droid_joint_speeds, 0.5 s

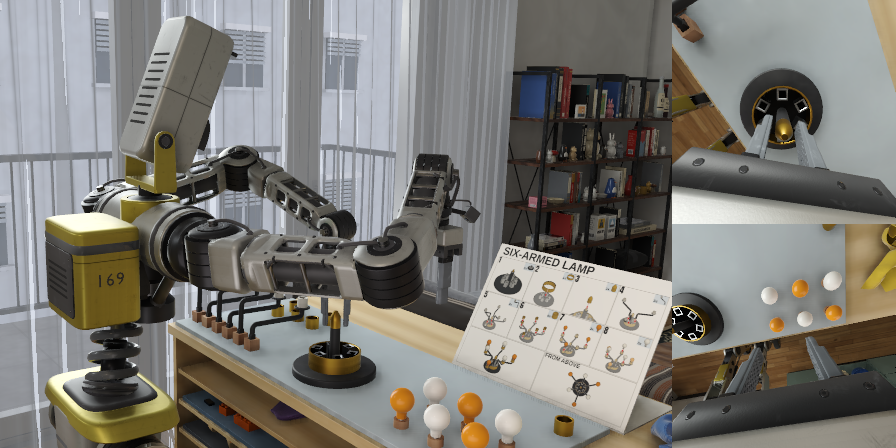R joints 97 70 -73 106 99 -112 36, 390 -350 267, 0 0 -100, 3 -100 0, 60. L joints 108 -4 -113 83 -76 76 -49, 427 -53 129, 12 13 -98, 75 -66 0, 32. Torso joints 443. Base. Camera -500 -1215 613, 61 77 -18, 79 -62 3

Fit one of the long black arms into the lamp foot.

[0.00, 0.00, 0.00, 0.00, 0.00, 0.00, 0.00, 0.45, 0.15, 0.09, 0.15, 0.03, 0.12, 0.16, -0.12, 0.70, 0.000, 0.000, 0.000, 0.000]
